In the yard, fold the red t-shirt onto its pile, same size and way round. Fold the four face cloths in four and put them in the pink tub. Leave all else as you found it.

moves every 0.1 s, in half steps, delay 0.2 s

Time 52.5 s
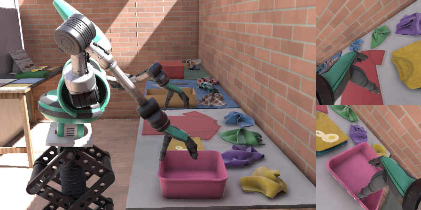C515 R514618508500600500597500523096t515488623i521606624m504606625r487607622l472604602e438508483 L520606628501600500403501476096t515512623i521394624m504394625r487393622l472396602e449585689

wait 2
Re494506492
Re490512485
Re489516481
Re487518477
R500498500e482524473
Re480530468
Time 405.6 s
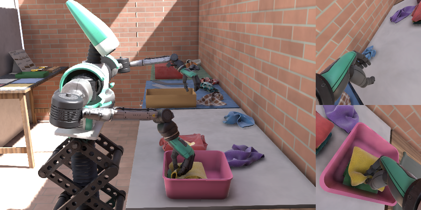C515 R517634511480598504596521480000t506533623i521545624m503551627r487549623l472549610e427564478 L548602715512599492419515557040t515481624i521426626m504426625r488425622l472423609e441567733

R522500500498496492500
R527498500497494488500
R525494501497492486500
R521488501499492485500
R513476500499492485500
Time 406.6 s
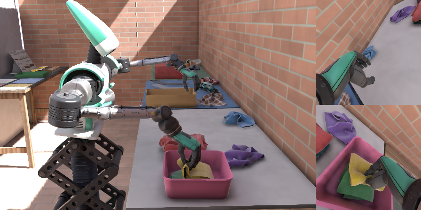C515 R526627511499600500599501489000t507533623i521546624m503551627r487549623l472549610e426564478 L548602715512599492419515557040t515481624i521426626m504426625r488425622l472423609e441567733

R516468501498496492500
R516470501498496492500
R518472500501498493500
R518470500501498493500
R516470501500498491500
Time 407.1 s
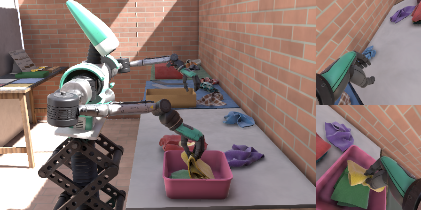C515 R530619511507600499600493493000t507533623i521546624m503552627r487549623l472549610e425563478 L548602715512599492419515557040t515481624i521426626m504426625r488425622l472423609e441567733

R516470501498498492500
R516470501498498492500
R514468502500498491500
R512468501500500491500
R511468499499500489500
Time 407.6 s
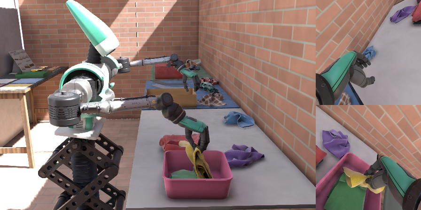C515 R535611511514599499599486495000t507534623i521546624m503552628r487549623l472549610e426563478 L548602715512599492419515557040t515481624i521426626m504426625r488425622l472423609e441567733

R511468499499500489500
R511468499499500489500
R512468501500500491500
R512468501499500489500
R512468501499500489500
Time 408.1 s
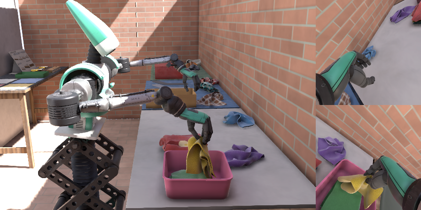C515 R538603511523597498597477495000t507534623i521546624m503552628r487549623l472549610e426563478 L548602715512599492419515557040t515481624i521426626m504426625r488425622l472423609e441567733

R509468500501500488500
R507470501501500488500
R507474501500500491500
R505480502499500494500
R504484500499500494500
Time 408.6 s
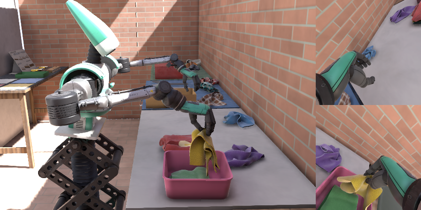C515 R541595511532595499595468495000t507534623i521546624m503552628r487549623l472549610e425562478 L548602715512599492419515557040t515481624i521426626m504426625r488425622l472423609e441567733

hold
hold
hold
hold
hold
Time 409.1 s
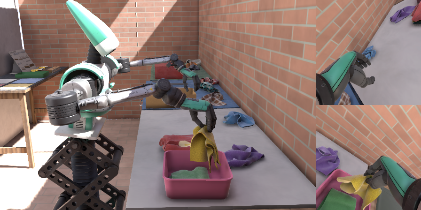C515 R542593511535594498594465495000t507534623i521546624m503552628r487549623l472549610e425562478 L548602715512599492419515557040t515481624i521426626m504426625r488425622l472423609e441567733

hold
hold
hold
hold
hold
hold
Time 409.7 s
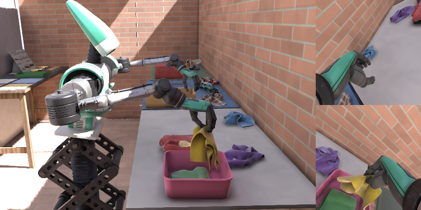C515 R542593511535594498594465495000t507534623i521546624m503552628r487549623l472549610e425562478 L548602715512599492419515557040t515481624i521426626m504426625r488425622l472423609e441567733

R504490503500504500500 L500490487495496504500
R508478507500508500500 L500478473488490508500
R514470511500510500500 L502468459483486511500
R516466514500512500500 L501464451479484512500
R518462518500514500500 L502460444477482513500
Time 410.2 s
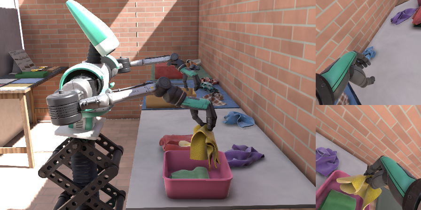C515 R543591512534594497594466493000t507534623i521546624m503552628r487549623l472549610e427562478 L548600712510599488417514554040t515481624i521426626m504426625r488425622l472423609e442567732

R518460523500516500500 L500458440475480512500
R519460524500516500500e548488508 L501460437475480512500e503490501
R519462526499516498500 L499460438474480510500
R520460528499516498500 L499462438475482508500
R518466531500516500500 L498466436475482508500
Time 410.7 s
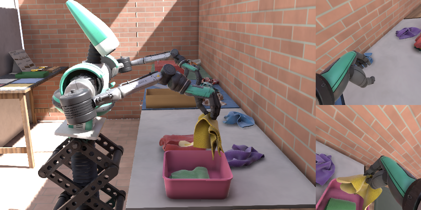C515 R547582517533594494592466481000t506534623i521546624m503552628r487549623l472549610e438561479 L548590697502595469408514536040t515481624i521426626m504426625r488425622l472423609e443565732

R520462532500516500500 L500468436475482508500
R519466535500518500500 L501468433474482506500
R519468535500518500500 L498470432474482506500
R517468536499518498500 L498474432473482504500
R518468538500518500500 L498476432473484504500
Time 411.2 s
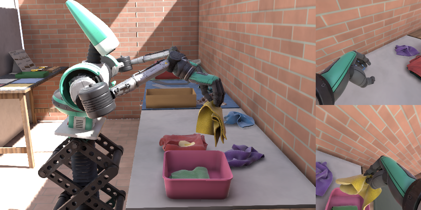C515 R552572524532594489588466468000t506534623i521546624m503552628r487549623l472549610e452558484 L548581679503586449403514518040t515481624i521426626m504426625r488425622l472423609e444565732

R519468540500518500500 L497478430473484504500
R520470541500518500500 L498478428474484502500
R520472541500518500500e553474545 L498480428474484502500
R520474546500518500500e550470549 L497482426475484503500
R521472548499518498500 L495482425476482505500
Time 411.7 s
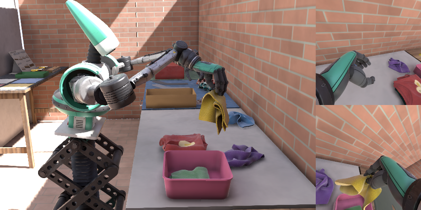C515 R557564534530594484582466454000t505535623i521545624m503552628r487549623l472549610e467553493 L547574660509572431401512500040t515481624i521426626m504426625r488425622l472423609e445565731

R519474553497520499500 L494484423474482506500e524498490
R520474555500520500500 L495482422474484506500e530498488
R520474559500520500500 L495484422474484506500e535502485
R519476562500520500500 L495488420474482506500
R519478566500520500500 L494488419473482509500
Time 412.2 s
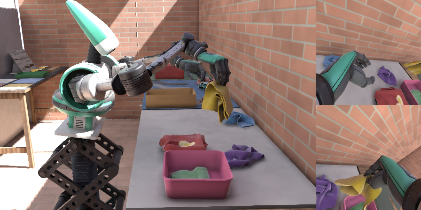C515 R563557547527594479573466441000t505535623i521545624m503552628r487549623l472549610e480546508 L547569640518555419402506483040t515481624i521426626m504426625r488425622l472423609e451565729

R521478566499520498500 L495486416473482509500
R520478568499520498500 L495490416472482507500
R521478570500520500500 L493490417472482507500
R519482566500520500500 L494492423474484506500e557524452
R516486557499518498500 L494494432478484506500
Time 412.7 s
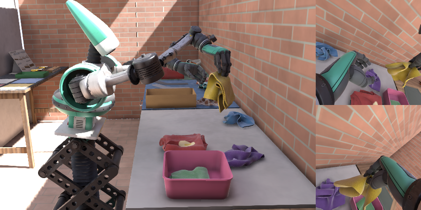C515 R568552563522594474561466428000t504535623i520544623m503552628r487550623l472549610e490540531 L546565618528537411405494468040t515481624i521426626m504426625r488425622l472423609e464569722

R510488544499512498500 L496496446484488503500
R508490534499508498500 L496498460487492502500
R504494518 L498498479
R501498506500502500500 L498498492498498501500
hold
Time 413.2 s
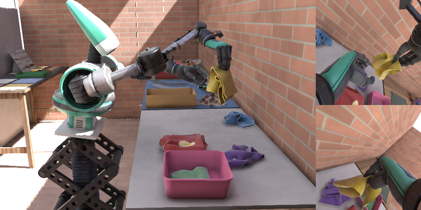C515 R572548577518594471551466421000t504535623i520544623m503552627r487550623l472549610e492537553 L545563602537522410410484459040t515481624i521426626m504426625r488425622l472423609e476575711

hold
hold
hold
R500498500
hold
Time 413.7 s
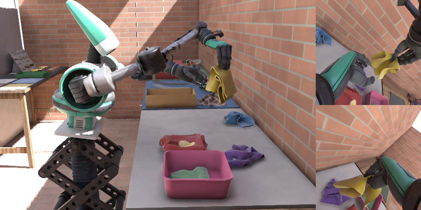C515 R572548578518594471550466420000t504535623i520544623m503552627r487550623l472549610e492537555 L545563601538521410410483459040t515481624i521426626m504426625r488425622l472423609e477575710

R500498500 L498500501
R500498500
hold
hold
hold
L503502488498500501500t500496500i500503500m500504500r500504500l500504500
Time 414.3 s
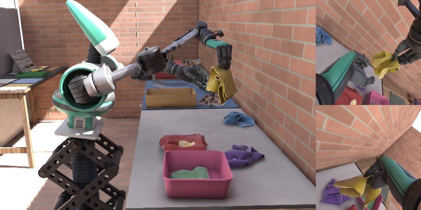C515 R572548578518594471550466420000t504535623i520544623m503552627r487550623l472549610e492537555 L545563601538521410410483459040t515481624i521426626m504426625r488425622l472423609e477575710

L506504475497500504500t501492499i500505499m500502499
L510506462498500505500t500498500i500502500m500502500r500502500l500502500
L511508455498498505500t500495500i500503500m500502500r500501500l500501500e530500461
L513510449498498505500t501487497i499507498m500504499
L515510448498498505500t500499500i500501500m500501500
L517510447496500506500t500505501i500497501
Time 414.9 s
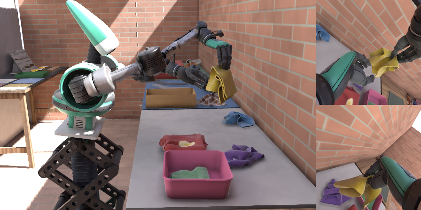C515 R572548578518594471550466420000t504535623i520544623m503552627r487550623l472549610e492537555 L547565594537521409411480459032t515476624i521430625m504428625r488428622l472427609e481576704

L518510449496500506500
L516510455498498505500i500498500e521500456
L515508462e517496463
L512504470
L509504478498500501500
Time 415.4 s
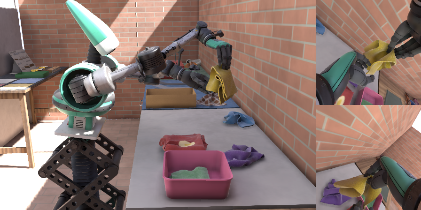C515 R572548578518594471550466420000t504535623i520544623m503552627r487550623l472549610e492537555 L551568581537521409413474459032t515476624i521430626m504430625r488429622l472427609e488578691

L504502489
L501500497
hold
hold
hold
L499500498
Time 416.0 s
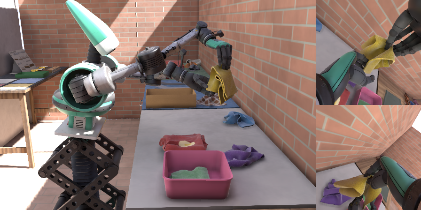C515 R572548578518594471550466420000t504535623i520544623m503552627r487550623l472549610e492537555 L553569576537520409413473459032t515477624i521430625m504430625r488429622l472427609e490578686

hold
Lt500497500i500502500m500502500r500503500l500503500
Lt500495500i500504500m500504500r500505500l500505500
Lt500495500i500504500m500504500r500505500l500505500
Lt500495500i500504500m500504500r500505500l500505500
Lt500496500i500504500m500504500r500505500l500505500
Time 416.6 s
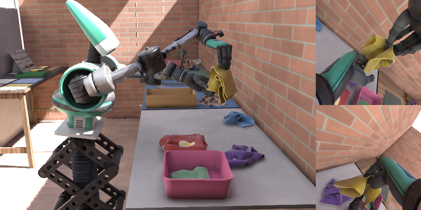C515 R572548578518594471550466420000t504535623i520544623m503552627r487550623l472549610e492537555 L553569576537520409413473459028t515474624i521431625m504431625r488432622l472430609e490578686

Lt500496500i500504500m500504500r500505500l500505500
Lt500496500i500504500m500504500r500505500l500505500
Lt500496500i500504500m500505500r500505500l500505500
Lt500496500i500505500m500505500r500505500l500505500
Lt500496500i500505500m500505500r500505500l501505500
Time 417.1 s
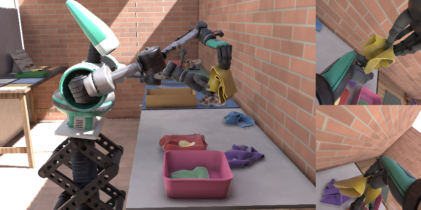C515 R572548578518594471550466420000t504535623i520543623m503552627r487550623l472549610e492537555 L553569576537520409413473459015t515468624i521438625m504438625r488439622l472438609e490578686

Lt499495500i500505500m500505500r500505500l501505500
Lt499495500i500505500m500505500r500505500l500505500
Lt500495500i500505500m500505500r500505500l500505500
Lt500495500i500506500m500505500r500505500l500505500
Lt500493500i500507499m500505500r500504500l500504500
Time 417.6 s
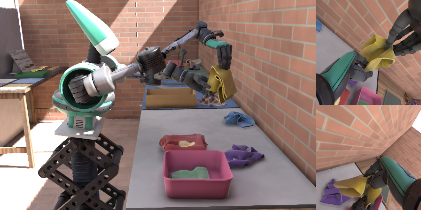C515 R572548578518594471550466420000t504535623i520543623m503552627r487550623l472549610e492537555 L553569576537520409413473459001t515461625i521445626m504446625r488447622l473446609e490578686

Lt500492499i500508498m500506500
Lt501482493i499512496m501505497
Lt503465485i497520491m501511494
Lt505454476i496526487m502514492
Lt505455477
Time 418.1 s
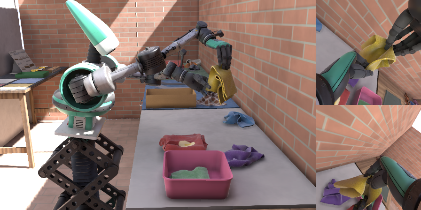C515 R572548578518594471550466420000t504535623i520543623m503552627r487550623l472549610e492537555 L553569576537520409413473459000t515461626i522447626m503450627r487453622l472451609e490578686

Lm503511494
hold
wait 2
B500504500
B500515500
B500529500
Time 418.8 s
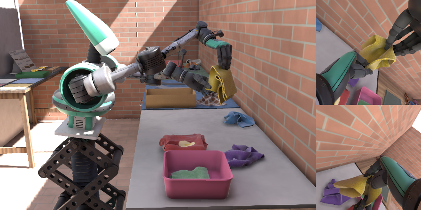C515 R572548578518594471550466420000t504535623i520543623m503552627r487550623l472549610e492537555 L553569576537520409413473459000t515457626i522447626m503452625r488453622l472451609e490578686

B501541500
B501547500
B501547499
B500539499
B500525500
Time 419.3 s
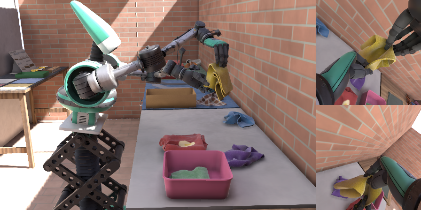C515 R572548597518594471550466421000t504535623i520543623m503552627r487550623l472549610e492537571 L554569595537520409413473459000t515457626i522447626m503452625r488453622l472451609e490578702

hold
hold
hold
hold
hold
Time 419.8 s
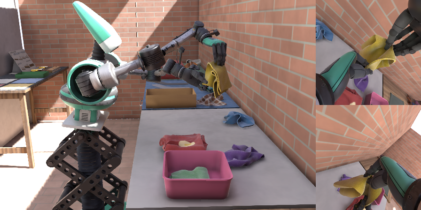C515 R572548604518594471550466420000t504535623i520543623m503552627r487550623l472549610e492537582 L553569602537520409413473459000t515457626i522447626m503452625r488453622l472451609e490578713

hold
hold
hold
hold
hold
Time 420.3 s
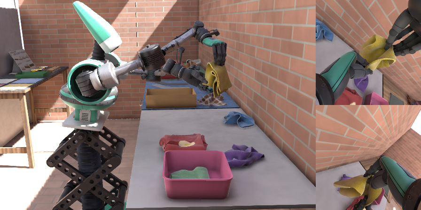C515 R572548605518594471550466420000t504535623i520543623m503552627r487550623l472549610e492537582 L553569603537520409413473459000t515457626i522447626m503452625r488453622l472451609e490578713

R498498505 L500498504
R496496515500496500500 L499494516502502499500
R496492529500490500500 L498490532503504496500
R495488545500486500500 L496486551505506496500
R494484556500484500500 L498484563505508496500e472488562
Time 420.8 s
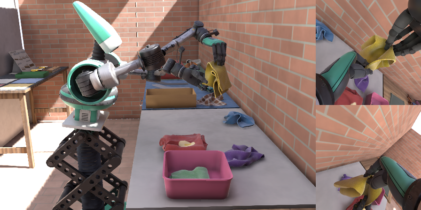C515 R572547606519594471552466421000t504535623i520543623m503552627r487550623l472549610e492537582 L553568605536521409413474459000t515457626i522447626m503452625r488453622l472451609e490578714

R493484563500480500500 L497482572506508495500e468480567
R492484566500480500500e487478528 L498482574506510495500e463480567
R492484566500480500500e482470531 L497482572506510495500e459480567
R491482564500480500500e481474534 L497480572506510495500
R493484559500480500500 L497482566506508495500
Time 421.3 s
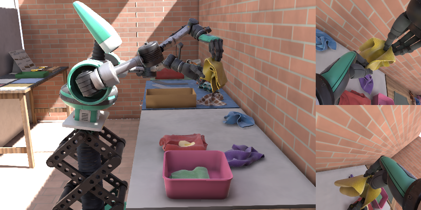C515 R571544621523594474564466431000t504535623i520544623m503552628r487550623l472549610e490535589 L553564622531524408409480464000t515457625i522447626m503452625r488453622l472451609e483575729

R494486552502484499500 L498484559505506493500
R497490539502488499500 L500490545505506496500
R498492528500490500500 L500492531
R498494514 L499494516502502499500
L498498505
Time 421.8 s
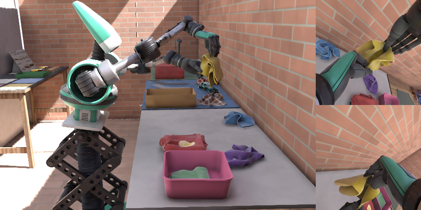C515 R569540635526594478573466440000t505535623i520544623m503552628r487549623l472549610e487531597 L552561637526527407406486469000t515457625i522447627m503452625r488453622l472451609e473570742

hold
hold
hold
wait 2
Rt513533486i498487493m502488493r500500499l499503500
Rt511514495i500505500m501503497r500508500l498512501
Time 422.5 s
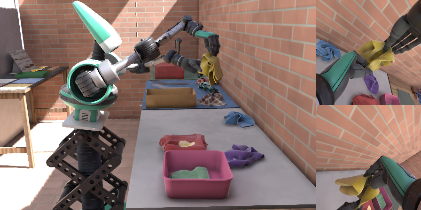C515 R569540636527594478574466442000t505535623i520544623m503552628r487549623l472549610e486531598 L552560639526527407406486470000t515457625i522447627m503452625r488453622l472451609e471570743

Rt510491501i501525503m501514498r499523500l498524501
Rt510481502i501528502m500521499r499525499l500525500
Rt508477502i499523500m500519498r501518499
Rt502486501i499514499m500513499r501509499l502508499
Rt500496500i499506500m500505500l501504499
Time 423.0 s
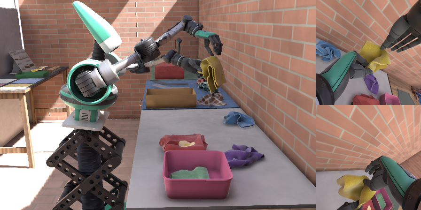C515 R569540636527594478574466442030t514524624i522569626m504569626r486572622l471574610e486531598 L552560638526527407406486470000t515457625i522447627m503452625r488453622l472451609e471570743

Rt499501500i500502500
Rm500499500
Ri500499500
hold
hold
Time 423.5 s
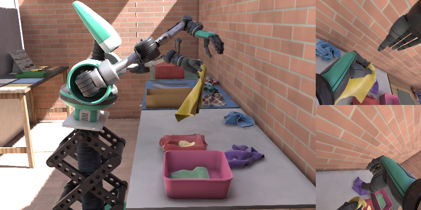C515 R569540636527594478574466442046t515516624i521577625m504577625r487578622l472580609e486531598 L552560638526527407406486470000t515457625i522447627m503452625r488453622l472451609e471570743

hold
hold
R498500492502494499500 L500498504502502499500
R496500478502488499500 L499496512504504500500
R494502461504480500500e512488405 L499494521508506498500
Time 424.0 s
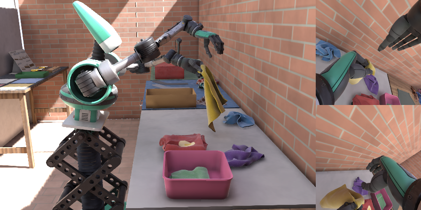C515 R569540636527594479574466442045t515517624i521577626m504577625r487578622l472580609e486531598 L552560638526527407406486470000t515457625i522447627m503452625r488453622l472451609e471570743

R490504447507472501500 L498490528511508499500
R485506438507466501500 L499490534513510498500
R485506436507464501500 L498488537516512497500
R486508440510466502500 L498488537519512498500
R487510446511468504500 L499488534519512498500e486482511
